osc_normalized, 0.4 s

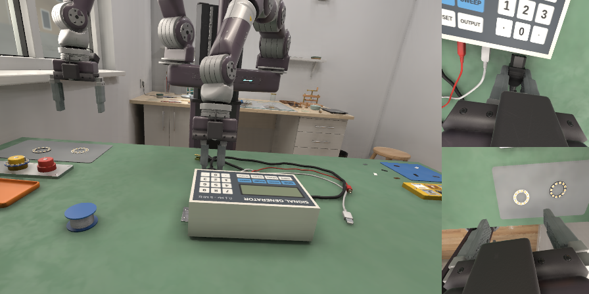R 302 -445 135, 0 0 -100, 0 -100 0, 94. L 527 -96 44, 21 -2 -98, -11 -99 0, 25. Camera 1002 -168 266, -93 17 -32, 16 98 8

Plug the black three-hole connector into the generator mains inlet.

[0.000, 0.000, 0.000, 0.000, 0.000, 0.000, -1.00, 0.037, -0.004, 0.020, 0.000, 0.000, 0.000, 0.98]
